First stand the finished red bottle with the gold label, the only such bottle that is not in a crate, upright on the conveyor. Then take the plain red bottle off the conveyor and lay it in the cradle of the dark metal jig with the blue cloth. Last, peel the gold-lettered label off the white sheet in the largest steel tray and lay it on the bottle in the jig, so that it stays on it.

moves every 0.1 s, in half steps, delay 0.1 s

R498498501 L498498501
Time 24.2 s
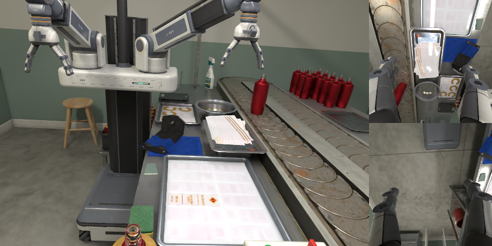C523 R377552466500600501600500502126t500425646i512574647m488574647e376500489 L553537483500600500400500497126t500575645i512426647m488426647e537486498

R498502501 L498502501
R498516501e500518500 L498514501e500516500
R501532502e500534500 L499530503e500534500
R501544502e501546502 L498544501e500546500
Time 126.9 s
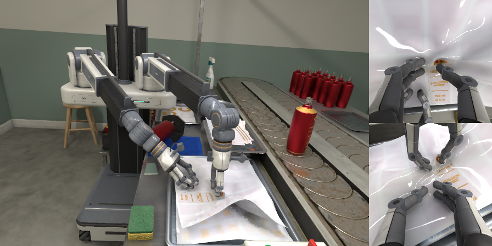C523 R512632421577558475470499405010t500486646i512513647m488513647e451589456 L531630412501600493496493400021t500520645i512482646m488481647e521567439

L497494501i500497502
L496486500500502500500
L494470499502508496500i500497501
L492458498505514496500
L490456497508522493500i500501499
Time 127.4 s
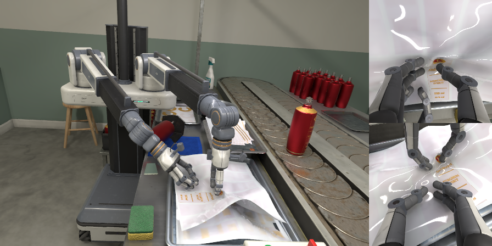C523 R512632421577558475470499405010t500486646i512513647m488513647e451589456 L530626411502600494492494400023t500520645i512479648m488481647e519563438

L491460495510528489500i500502499
L494474495511532488500
L497490494514532487500
L497498494514532487500
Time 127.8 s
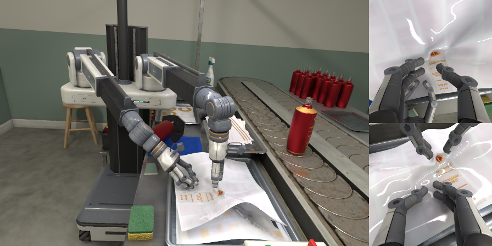C523 R512632421577558475470499405010t500486646i512513647m488513647e451589456 L529620411508600500472503404022t500520645i512480647m488481647e514559433

L497498494513534489500
L497498494513534489500
L498498495512534486500
L496498495512534486500
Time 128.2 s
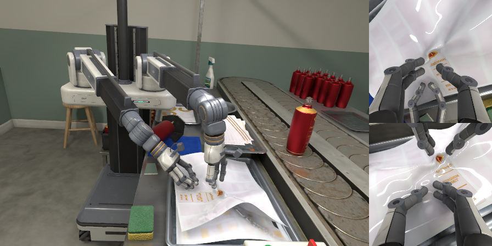C523 R512632421577558475470499405010t500486646i512513647m488513647e451589456 L529620409518598507450515415022t500520645i512480647m488481647e509560428

L496498495513534489500
L497498494513532489500
L497498494511532488500
L496498495512534486500
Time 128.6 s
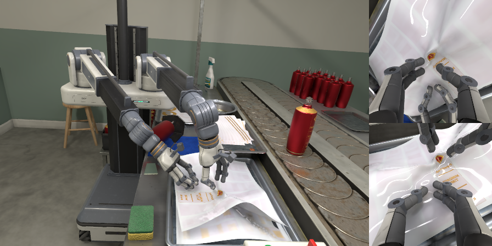C523 R512632421577558475470499405010t500486646i512513647m488513647e451589456 L529620408529595510433528431022t500520645i512480647m488481647e503561426

L497498496512534486500
L497498496513532489500
L496498495513532489500
L496498495511534488500
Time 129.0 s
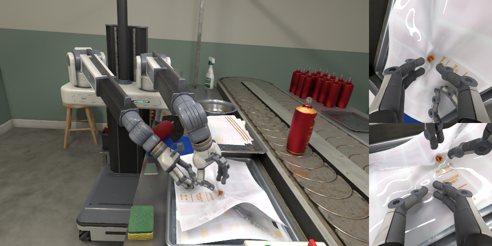C523 R512632421577558475470499405010t500486646i512513647m488513647e451589456 L528620407540591510421540452022t500520645i512480647m488481647e497563425

L496498495512534486500
L497498496514534487500
L497498496513532489500
L497498496510530489500
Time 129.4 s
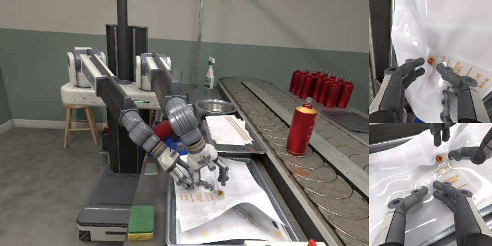C523 R512632421577558475470499405010t500486646i512513647m488513647e451589456 L528620405550586507417550477022t500520645i512480647m488481647e492566426

L497498496510528489500
L496498498506520492500
L498496499505514494500
hold
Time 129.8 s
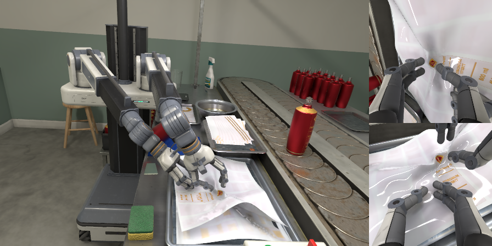C523 R512632421577558475470499405010t500486646i512513647m488513647e451589456 L528620405556583503418556494022t500520645i512480647m488481647e489568427

hold
Rm500502501
L499498502
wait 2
L505506503t500499500i500502499m500502499
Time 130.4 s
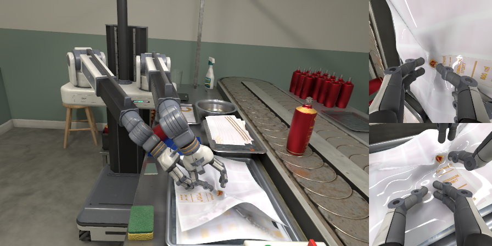C523 R512632421577558475470499405010t500486646i512513647m488513647e451589456 L528620405557582502418557497022t500520645i512480647m488481647e488568428

L513516505t500492498i500507498m500508498
L517520507t500497500i500504500m500504500
L513518505t500493498i500505499m500505499
L510514503t500484493i500513495m500512495
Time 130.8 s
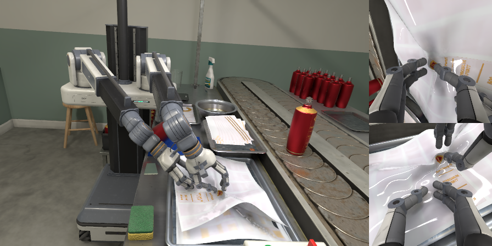C523 R512632421577558475470499405010t500486646i512513647m488513647e451589456 L531624405557582502418557497012t500515644i512485646m488486646e491571428

L508512502t500498499i500502499m500502499
L508510502t500506503i500497502m500496502
L506508501
Li500496502
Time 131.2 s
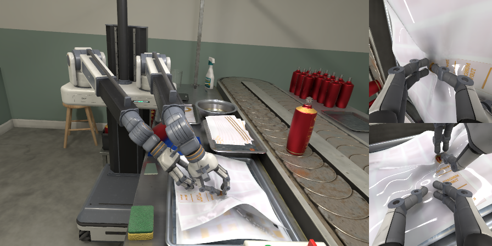C523 R512632421577558475470499405010t500486646i512513647m488513647e451589456 L533627405557582502418557497009t500514645i512487646m488487646e493574428

hold
Lm500499500
hold
hold
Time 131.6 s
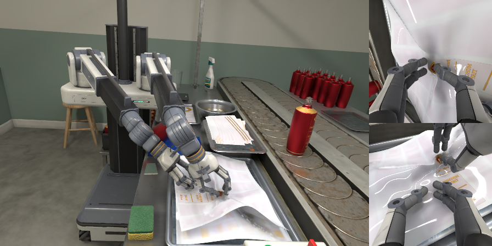C523 R512632421577558475470499405010t500486646i512513647m488513647e451589456 L533627405557582502418557497012t500515645i512486647m488486647e493574428

hold
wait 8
L502496501t500496500i500505500m500505500
L504496502
L504496502t500495500i500505500m500505500
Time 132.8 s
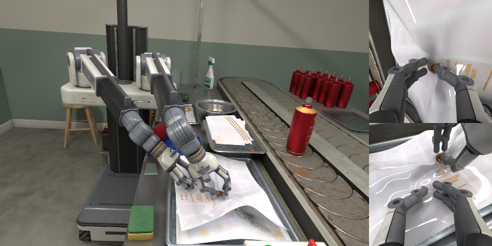C523 R512632421577558475470499405010t500486646i512513647m488513647e451589456 L533627405557582502418557497007t500513645i512489647m488489647e493574428

L504496502t500495500i500505500m500505500
L503496504t500495500i500505500m500505500
L503496504t500495500i500506500m500505500
Lt500495500i500506500m500506500
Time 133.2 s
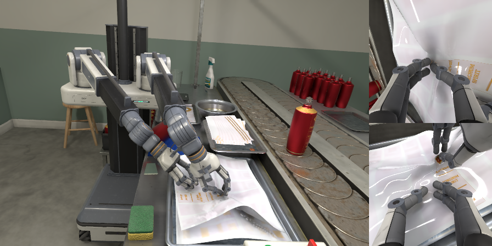C523 R512632421577558475470499405010t500486646i512513647m488513647e451589456 L534626406557582502418557497000t500508646i512494647m488493647e494574429

Lt500495500i500506500m500506500
Lt500498499i500503499m500502499
Lt500485493i500513494m500512495
Lt500474485i500522488m500520489
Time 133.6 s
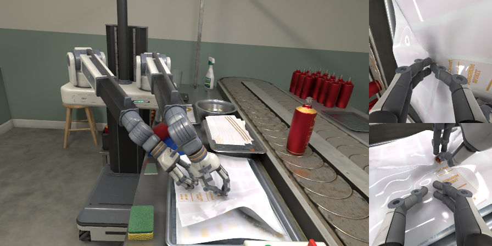C523 R512632421577558475470499405010t500486646i512513647m488513647e451589456 L534626406557582502418557497000t500507647i512495648m488496647e494573429

Lt500467478i500528484m500526485
Li500527484
Lm500523486
hold
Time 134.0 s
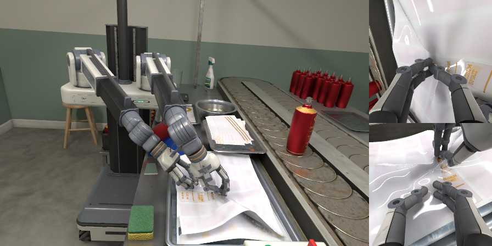C523 R512632421577558475470499405010t500486646i512513647m488513647e451589456 L534626406557582502418557497000t500503645i512498647m488502645e494573429

Lt500471480m500519488
hold
hold
hold
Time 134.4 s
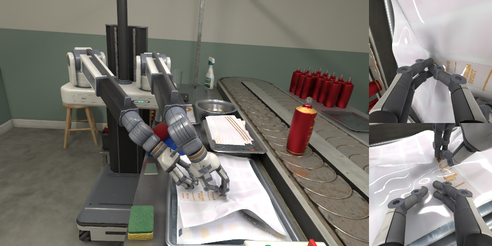C523 R512632421577558475470499405010t500486646i512513647m488513647e451589456 L534626406557582502418557497000t500503645i512498647m488503644e494573429

hold
hold
hold
hold
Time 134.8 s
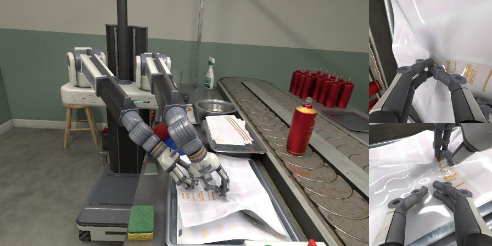C523 R512632421577558475470499405010t500486646i512513647m488513647e451589456 L534626406557582502418557497000t500503645i512498647m488503644e494573429

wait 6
L496488500
L491478500
L488474501
L487476502
L488478501
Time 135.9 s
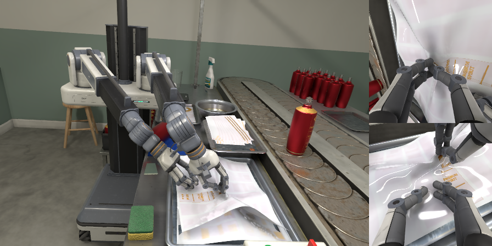C523 R512632421577558475470499405010t500486646i512513647m488513647e451589456 L532623406557582502418557497000t500503645i512498647m488504644e492570429

L489480499
L493486501
hold
hold
